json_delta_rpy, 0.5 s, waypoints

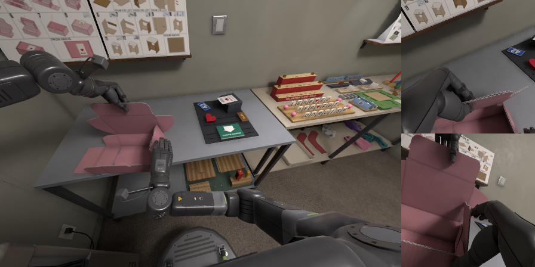R 445 95 908, 74 16 -66, 67 -25 69, 96, tips 16 -11 123, 21 97 126, 4 107 125, -13 107 122, -28 104 103. L 568 169 1074, 1 -35 -94, -100 1 -1, 0, tips 9 -36 124, 21 -45 124, 3 -50 123, -13 -53 123, -27 -55 108. Base. Head -12 44. Camera 92 -15 1381, 67 -15 -73, -21 -98 1

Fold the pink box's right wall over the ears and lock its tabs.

{"right": {"position": {"x": 0.8, "y": 0.4, "z": 0.1}, "rotation": {"roll": -0.1, "pitch": -0.2, "yaw": 0.1}, "grip": 0.98, "thumb": {"thumb_x": -0.1, "thumb_y": 4.1, "thumb_z": 0.5}, "index": {"index_x": 0.9, "index_y": -3.4, "index_z": 0.8}, "middle": {"middle_x": 0.4, "middle_y": -0.4, "middle_z": 0.4}, "ring": {"ring_x": 0.0, "ring_y": -0.5, "ring_z": 0.0}, "little": {"little_x": -0.3, "little_y": 1.5, "little_z": -0.4}}, "left": {"position": {"x": -0.9, "y": -0.7, "z": -2.5}, "rotation": {"roll": 0.3, "pitch": 0.4, "yaw": 0.0}, "thumb": {"thumb_x": 5.4, "thumb_y": -38.0, "thumb_z": -19.0}, "index": {"index_x": -2.6, "index_y": 22.1, "index_z": -13.3}, "middle": {"middle_x": 1.8, "middle_y": 9.2, "middle_z": -5.8}, "ring": {"ring_x": 1.6, "ring_y": 7.9, "ring_z": -3.8}, "little": {"little_x": -0.2, "little_y": 0.2, "little_z": -0.1}}, "base": {"forward": 0.0, "left": -0.1, "turn_left": 0.0}}
